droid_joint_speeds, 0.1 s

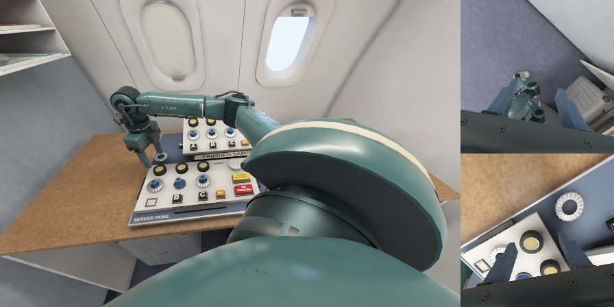R joints 77 43 -72 85 -100 98 16, 526 -253 99, 0 0 -100, 40 -92 0, 66. L joints 89 110 -70 130 -77 105 88, 239 438 196, 0 0 -100, 92 -40 0, 60. Torso joints 361. Base. Head -57 42. Camera 76 -70 476, 41 -62 -67, -83 -55 0

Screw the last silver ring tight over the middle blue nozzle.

[0.07, -0.04, -0.07, -0.27, 0.01, -0.06, -1.82, 0.40, 0.00, 0.00, 0.00, 0.00, 0.00, 0.00, 0.00, 0.46, 0.000, 0.000, 0.000, 0.00, 0.00, 0.00]
